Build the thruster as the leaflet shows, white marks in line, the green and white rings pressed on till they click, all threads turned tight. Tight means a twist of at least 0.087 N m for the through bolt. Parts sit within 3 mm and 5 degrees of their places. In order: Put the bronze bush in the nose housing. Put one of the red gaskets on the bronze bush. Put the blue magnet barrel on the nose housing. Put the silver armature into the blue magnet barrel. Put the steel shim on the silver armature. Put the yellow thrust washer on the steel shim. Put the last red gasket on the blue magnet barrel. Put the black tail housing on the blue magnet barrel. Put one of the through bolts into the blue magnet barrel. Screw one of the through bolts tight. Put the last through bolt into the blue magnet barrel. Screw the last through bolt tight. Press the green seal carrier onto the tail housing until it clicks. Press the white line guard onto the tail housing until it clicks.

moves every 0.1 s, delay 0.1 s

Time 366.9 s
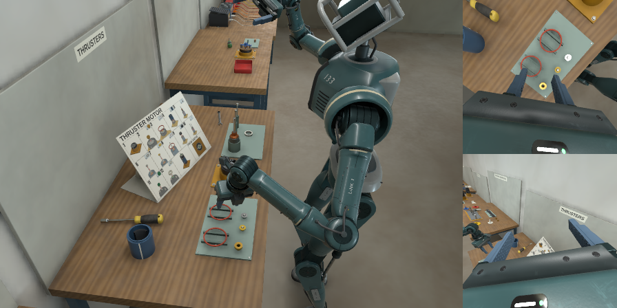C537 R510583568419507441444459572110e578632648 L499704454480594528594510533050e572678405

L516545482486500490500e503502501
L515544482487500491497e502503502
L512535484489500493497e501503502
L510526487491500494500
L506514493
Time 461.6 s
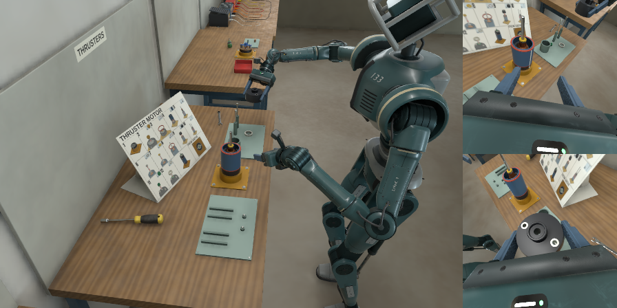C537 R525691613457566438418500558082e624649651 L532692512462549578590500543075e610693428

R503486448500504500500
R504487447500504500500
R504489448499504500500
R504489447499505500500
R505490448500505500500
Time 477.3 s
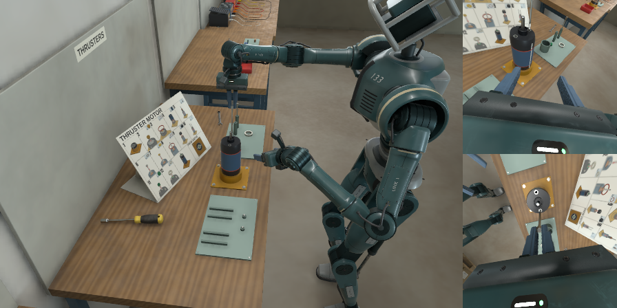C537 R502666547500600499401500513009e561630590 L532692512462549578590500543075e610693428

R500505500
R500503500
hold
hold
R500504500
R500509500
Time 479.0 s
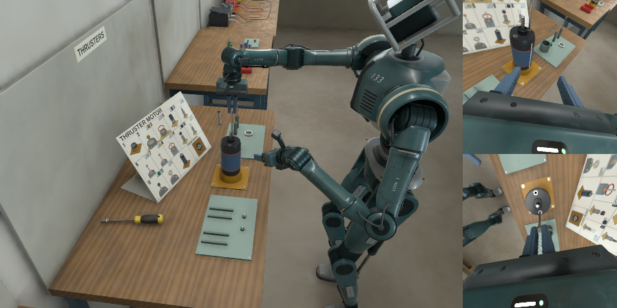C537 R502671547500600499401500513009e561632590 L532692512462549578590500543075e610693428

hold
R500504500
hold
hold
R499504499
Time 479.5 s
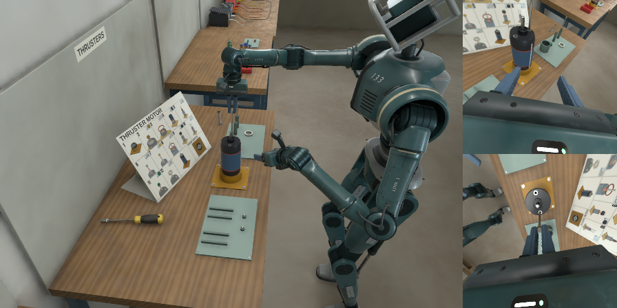C537 R502671547500600499401500513009e561632590 L532692512462549578590500543075e610693428

hold
R501504499500500499500
R503504499
R503504501
R502504503
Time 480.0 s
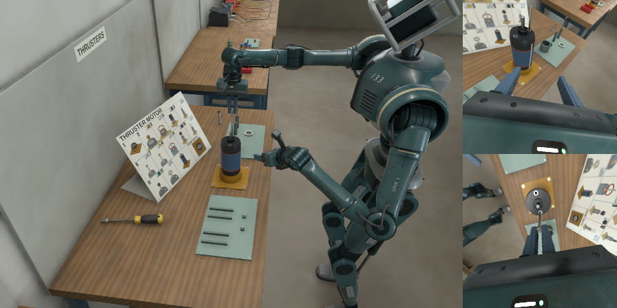C537 R502671547500600499401500513009e561632590 L532692512462549578590500543075e610693428

R500504503
R498504502
R499504500
hold
R501504499
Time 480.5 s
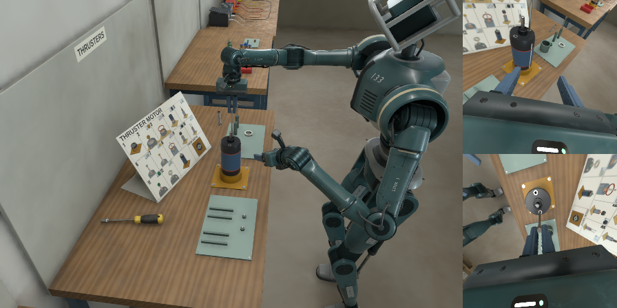C537 R501671548501600499401501513009e561632590 L532692512462549578590500543075e610693428

hold
hold
R501499500
R501495500
R500494500
hold
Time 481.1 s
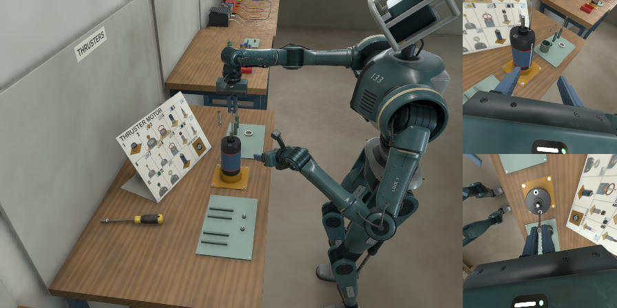C537 R502671548501600499401501513009e561632590 L532692512462549578590500543075e610693428

hold
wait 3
R499500500
R499502500
R500505500
R500506500
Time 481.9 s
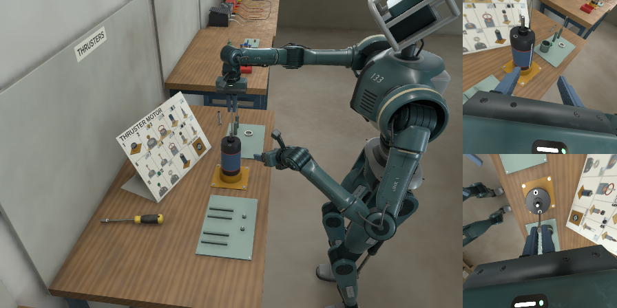C537 R501670548502600499401502513009e561631589 L532692512462549578590500543075e610693428

R500506500
hold
hold
hold
R500501501
R500498501
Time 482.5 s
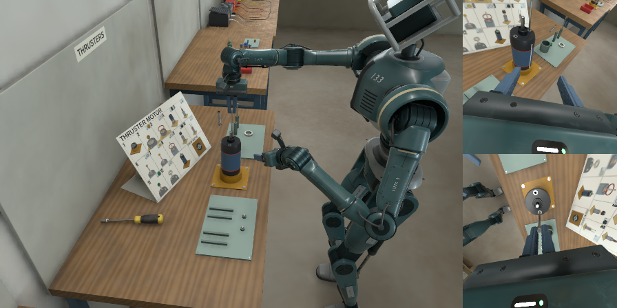C537 R501671547501600499401501513009e561632590 L532692512462549578590500543075e610693428

hold
R500498500
R500501500
R500502500
R500504500
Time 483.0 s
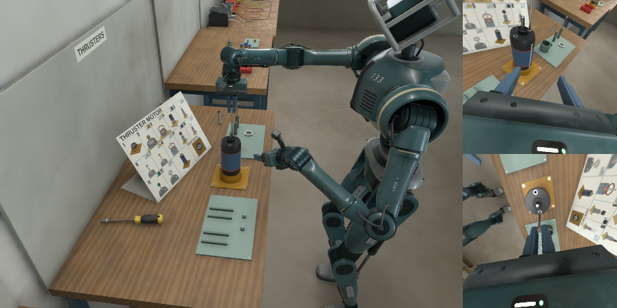C537 R501671548501600499401502513009e561632590 L532692512462549578590500543075e610693428

R500504500
hold
hold
hold
R500510500
R500521500
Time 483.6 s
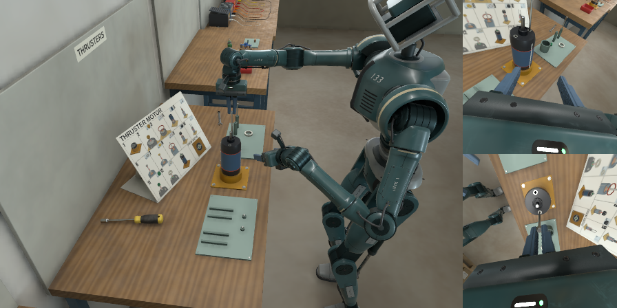C537 R501672548501600499401502513009e561632590 L532692512462549578590500543075e610693428

R500527500
R499528501
R499529500500501500500
R500529500
R500527500
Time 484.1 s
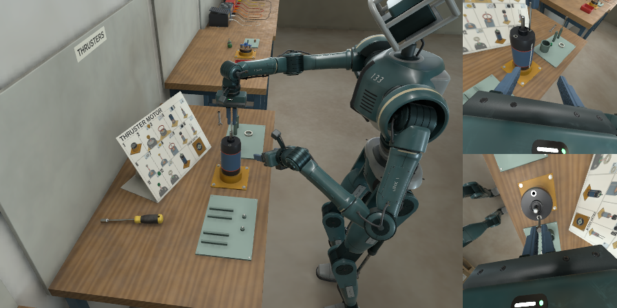C537 R501686548502600499401502513009e562639590 L532692512462549578590500543075e610693428

R500524501
R500518500
R500513500
R500507500
R500503500
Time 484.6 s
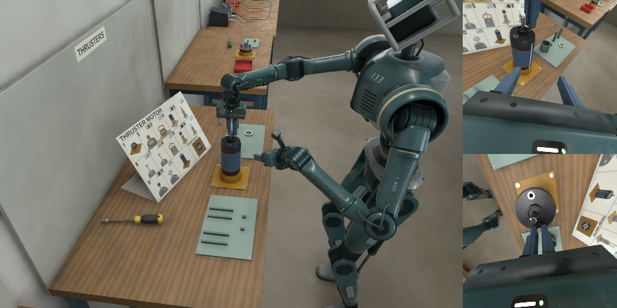C537 R501697548501600499401502513009e563644590 L532692512462549578590500543075e610693428

hold
hold
R499499500500500500510
R499499500500500500506
hold
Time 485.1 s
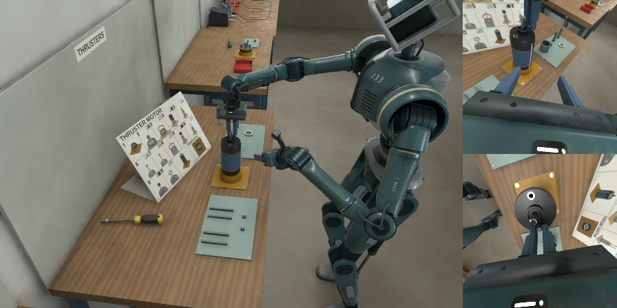C537 R501698548501600499401501513014e563645590 L532692512462549578590500543075e610693428

hold
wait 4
R501502500501500501500
R502503500502501502493
hold
hold
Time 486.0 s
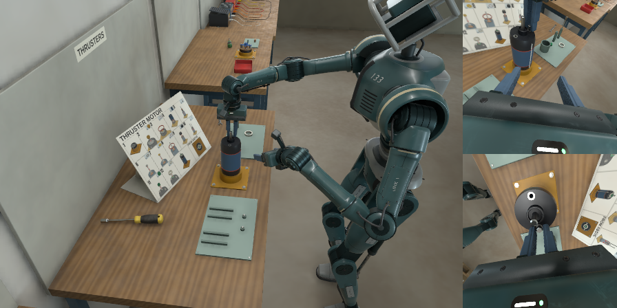C537 R502698548500600501401500514013e563645591 L532692512462549578590500543075e610693428

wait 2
R501501500500500499497
R501501500500504499500
R501502500500522500500
R502502499500541500500
R502502499500551500500
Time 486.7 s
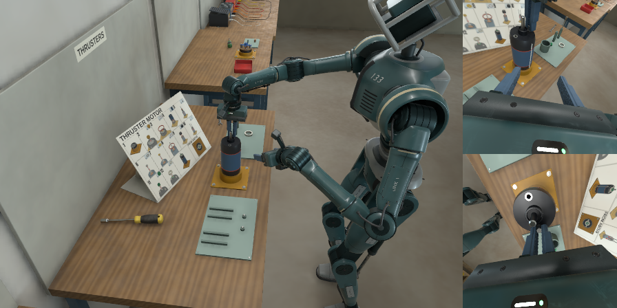C537 R502698548500600501404499527009e563645591 L532692512462549578590500543075e610693428

R502502499500550500500
R501502499500532500500
R501502500
hold
hold
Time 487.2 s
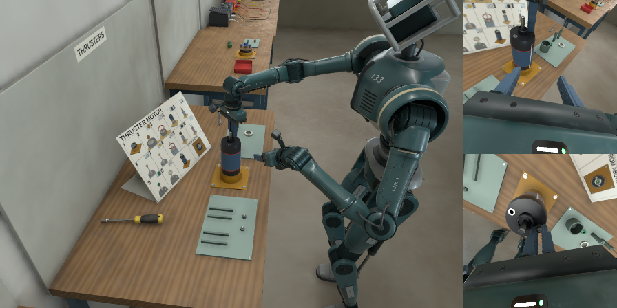C537 R502698547499600501440499580009e564647590 L532692512462549578590500543075e610693428

R501499500
R501497500
hold
hold
R500499500500500500506
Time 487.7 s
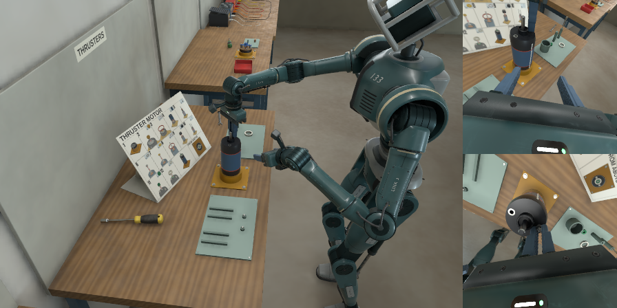C537 R502698547500600501440499580009e564647591 L532692512462549578590500543075e610693428

R500500500500497500500
R500501501500481500500
R499501501500464500500
R498501501500456500500
R498500501500453500500
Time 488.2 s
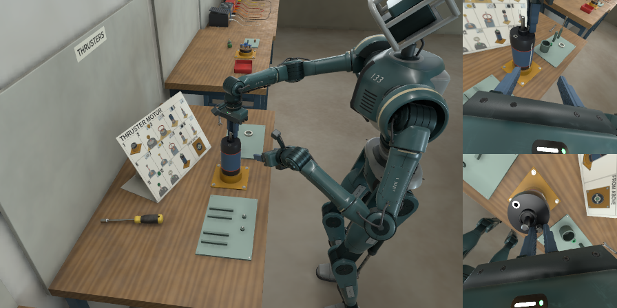C537 R502699547499600501416499554015e564646591 L532692512462549578590500543075e610693428

R498500501500453499500
R498500500500454499500
R499500499500454500500
R499499500500460500493
R500500500500494500500
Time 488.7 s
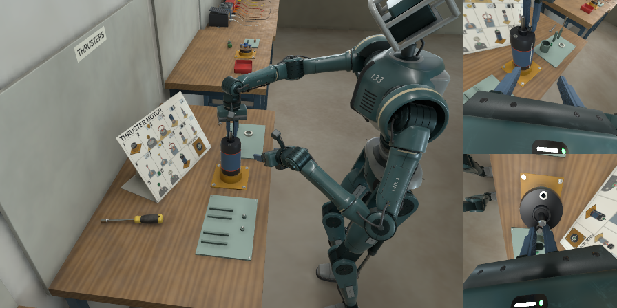C537 R501699548500600501404500472015e563643591 L532692512462549578590500543075e610693428

R501500500500531500500
R503501500500550500497e502507501
R503501501500554500500
R503501500500555500497
R502501500500547500506
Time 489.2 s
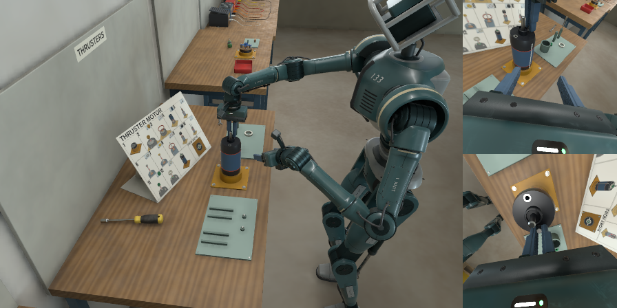C537 R502699547500600501406499534009e563645591 L532692512462549578590500543075e610693428

R501501501500510500500
R500500501500470500500
R498499501500451500500
R498500500500448500500
R498500499500448500500
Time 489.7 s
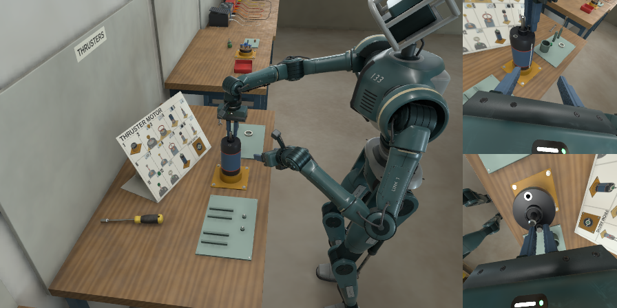C537 R502699548500600501401500512015e563644591 L532692512462549578590500543075e610693428

R498499499500454500492
R500499500500489500500e500502499
R502500500500530500500
R503501500500549500500
R503501500500554500500
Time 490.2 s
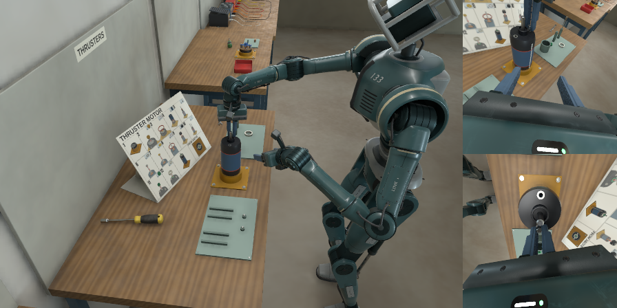C537 R501699548499600501400499496009e563644591 L532692512462549578590500543075e610693428

R503501499500554500497
R502501499500546500506
R501501500500510500500
R499500501500470500500
R498499501500450500500
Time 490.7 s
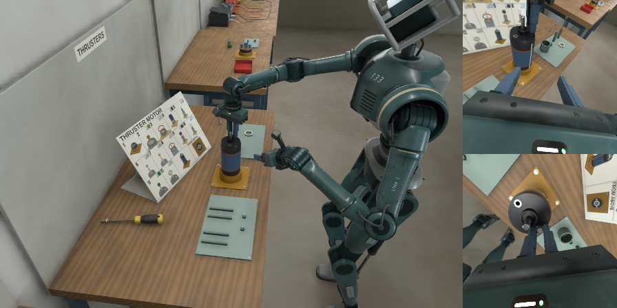C537 R502699547499600501413499549015e564646591 L532692512462549578590500543075e610693428

R498499500500447499500
R498500500500447499500
R498500499500454500492
R499500500500491500500e501502499
R501500501500530500500
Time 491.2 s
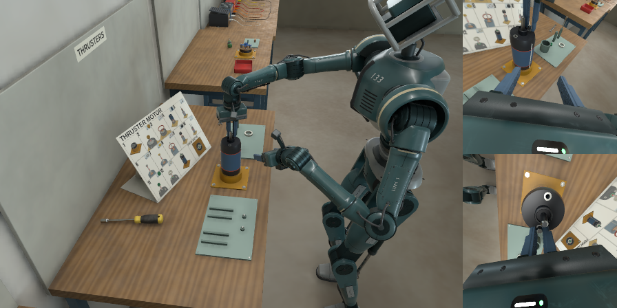C537 R501699548500600501406500466010e563643590 L532692512462549578590500543075e610693428

R503500501500549500500
R503500500500552500500
R503500500500554500497
R502500500500547500506
R501500500500510500500
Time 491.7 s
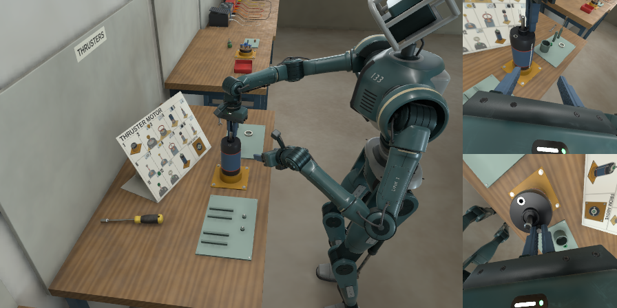C537 R502699547500600501414499551009e563645591 L532692512462549578590500543075e610693428

R500500501500471500500
R499500501500450500500
R499500501500447500500
R499500500500446500500
R499499500500453500496
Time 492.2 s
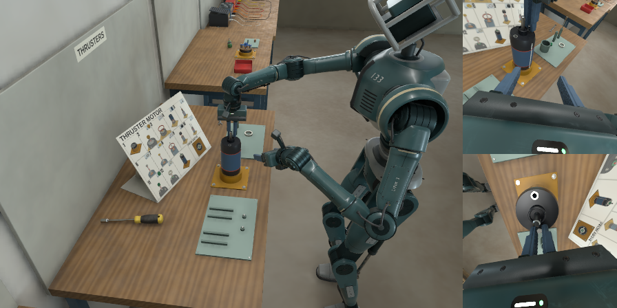C537 R502699548500600501400500493014e563644591 L532692512462549578590500543075e610693428

R499499500500490500492e500502498
R501500500500530500500
R503500500500550500500
R503500500500554500500
R503500500500554500497
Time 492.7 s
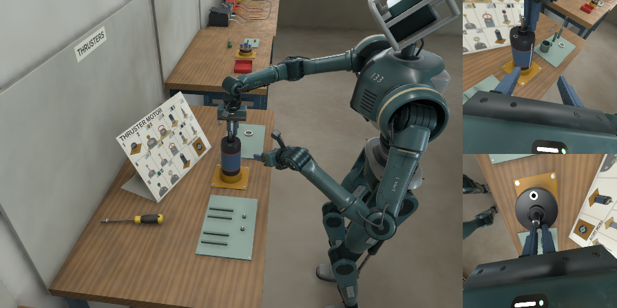C537 R502699548500600501401499515010e563644591 L532692512462549578590500543075e610693428

R502500500500547500505
R501500500500509500500
R499500500500470500500
R498500501500451500500
R498500500500447500500
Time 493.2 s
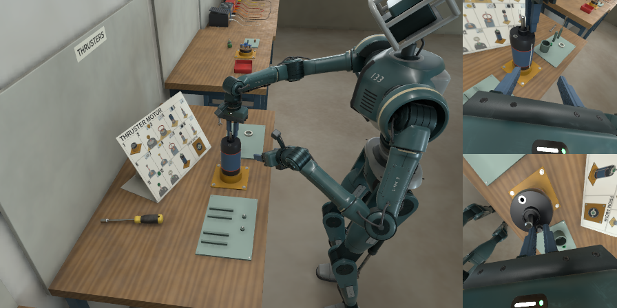C537 R502699548499600501405499532015e563645591 L532692512462549578590500543075e610693428

R498500500500447499500
R498499499500450500500
R499499499500469500500
hold
R500501500500498500500
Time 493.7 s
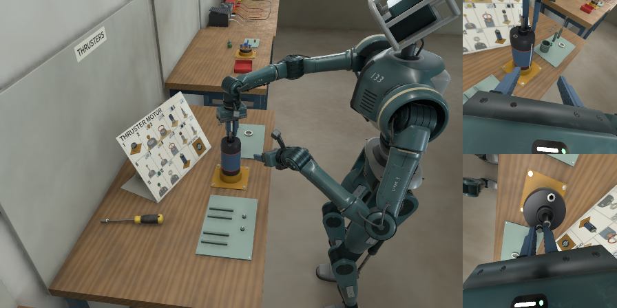C537 R501699548500600501410500457015e563642591 L532692512462549578590500543075e610693428

hold
hold
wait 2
R501500501500522500492e500506499
R502500501500544500500
R503500501500553500500
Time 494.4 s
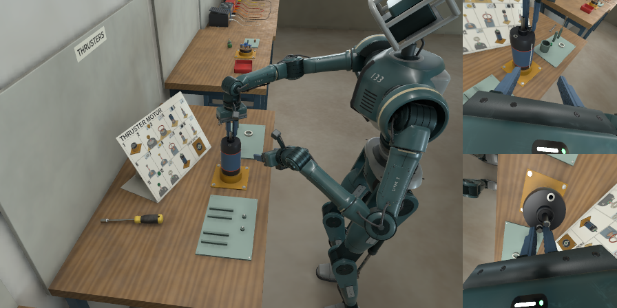C537 R501699547499600501405500468010e563643590 L532692512462549578590500543075e610693428

R503500501500553500500
R503500500500553500500
R502500500500547500506
R501500501500510499500
R500500501500470499500
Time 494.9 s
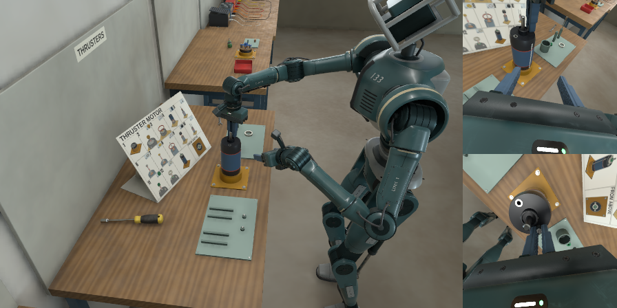C537 R502699547499600501418499557011e564646591 L532692512462549578590500543075e610693428

R498500500500450500500
R498500500500447500500
R498499500500447500500
R498499500500454500492
R500500500500490500500
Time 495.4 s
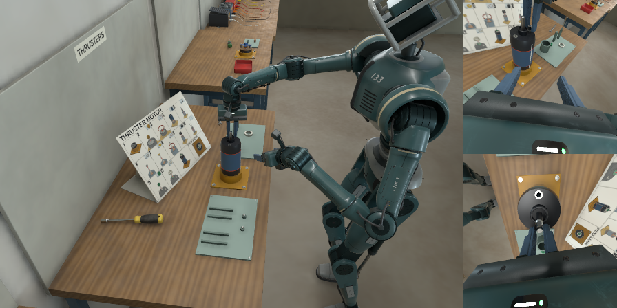C537 R502699548500600501401500484015e563643591 L532692512462549578590500543075e610693428

R502501500500530500500
R503501500500549500500e502509500
R503501500500553500500
R503501499500553500497
R502501499500547500506
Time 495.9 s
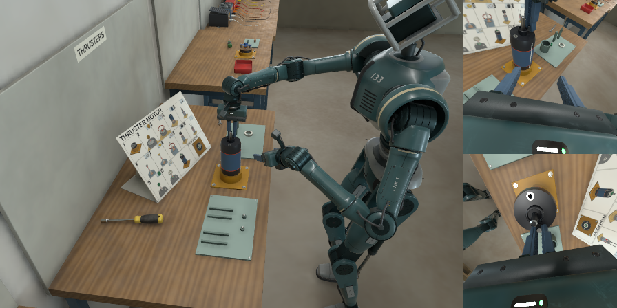C537 R502699548500600501403499525009e563645591 L532692512462549578590500543075e610693428

R501501500500510500500
R499500501500470500500
R498499501500450500500
R498499500500447500500
R498499500500447500500
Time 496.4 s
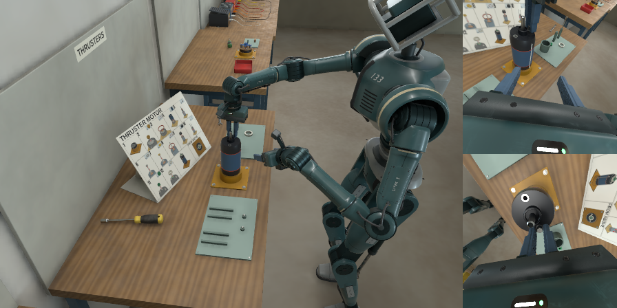C537 R502699548500600501402499522015e563645591 L532692512462549578590500543075e610693428

R498500500500454500492
R499500500500491500500
R502500500500530499500
R503500500500549500500
R503500500500553500500
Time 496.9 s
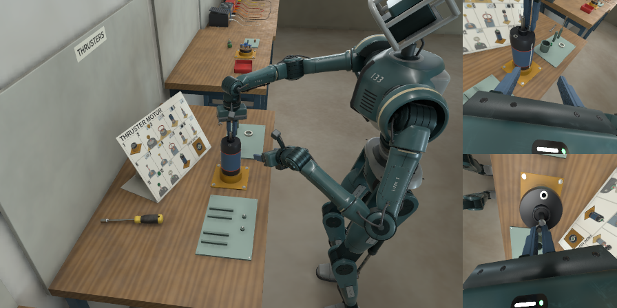C537 R501699548500600501401500486009e563643591 L532692512462549578590500543075e610693428

R503500499500554500497e502508499
R502500499500546500506
R501500500500510500500
R499500501500470500500
R498500501500451500500
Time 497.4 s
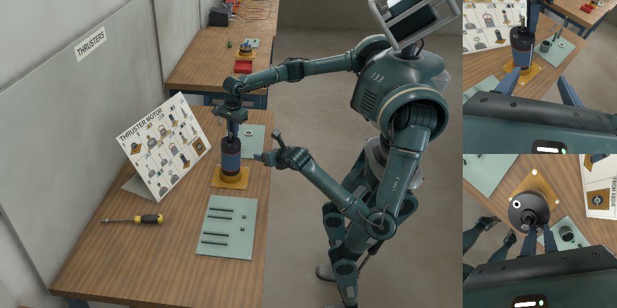C537 R502699547500600501417499555015e564646591 L532692512462549578590500543075e610693428

R498500500500447500500
R498500500500447500500
R498500499500454500492
R499499500500490500500
R501500500500530500500
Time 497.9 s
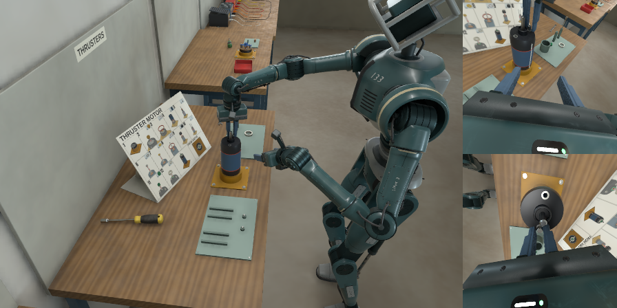C537 R501699548500600501405500468015e563643591 L532692512462549578590500543075e610693428

R503500501500549500500
R503500500500552500500
R503500500500554500497e501508499
R502500500500546500506
R501500500500509500500
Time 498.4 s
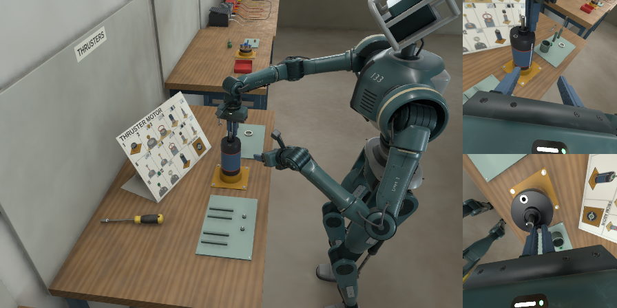C537 R502699547499600501410499544009e563645591 L532692512462549578590500543075e610693428

R499500500500471500500
R498500501500451500500
R498500501500447499500
R498499500500447499500
R498499499500454500492
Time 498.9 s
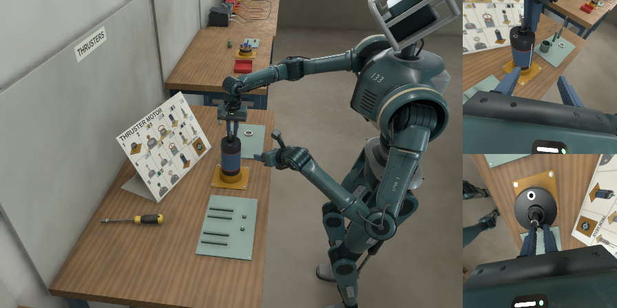C537 R502699548500600501400500503015e563644591 L532692512462549578590500543075e610693428

R500500500500491500500
R501501501500529500500
R503501500500549500500
R503501500500554500500
R503501500500553500497e502508500
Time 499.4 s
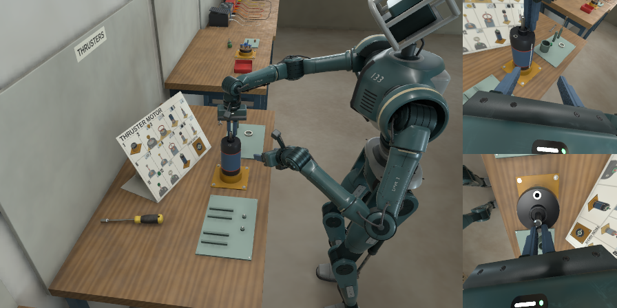C537 R502699548500600501400500506009e563644591 L532692512462549578590500543075e610693428

R502501499500546500506
R501501500500510500500
R499500501500470500500
R498499501500451500500
R498499500500447500500
